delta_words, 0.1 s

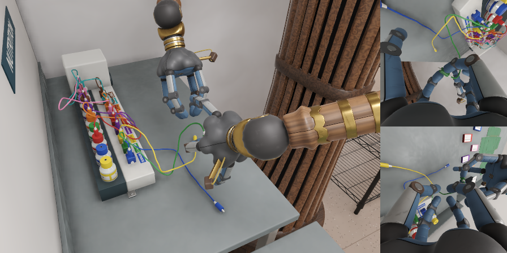R -2 492 678, 21 77 -60, -49 -45 -75, 28, tips 0 -24 179, 24 0 179, 0 24 179, -24 0 179. L 45 521 586, -32 64 69, -91 0 -42, 6, tips 0 13 161, 116 0 176, 1 -13 161, -116 0 177. Base. Camera 1562, 0 63 78, 100 -1 0

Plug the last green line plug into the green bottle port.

R right 22 near 42 tipright 1 open 1i500500500m500500499r500500500 L down 1 near 2 tipaway 0 close 6t500483486i500500500m499527477r500500500 B500500500
